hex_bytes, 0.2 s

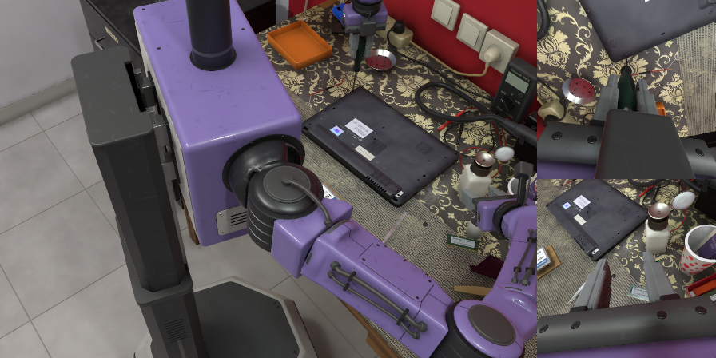R 405 918 697, -9 58 81, 99 0 10, 42. L 219 934 1161, 0 100 0, -99 0 -12, 23. Base. Camera 1096, 0 78 63, 100 1 0

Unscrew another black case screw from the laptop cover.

8008008008008008008D77F08238038107FDDB0FF1800800800
